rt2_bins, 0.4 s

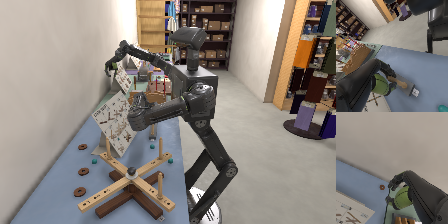R 443 -438 374, 1 1 -100, 90 -43 1, 22, tips 15 28 124, 24 65 125, 7 65 125, -10 40 66, -22 39 60. L 211 -178 120, 1 1 -100, 71 70 1, 8, tips 16 -36 124, 23 -59 125, 6 -59 125, -10 -40 63, -21 -39 57. Base. Camera 438 1068 772, -23 -88 -42, -97 25 1

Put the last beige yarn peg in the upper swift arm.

0 128 128 128 128 128 128 196 128 128 128 128 128 128 128 128 128 128 128 128 128 128 128 129 128 134 128 128 128 255 128 128 128 128 128 128 128 128 128 128 128 126 128 127 125 128 128 128
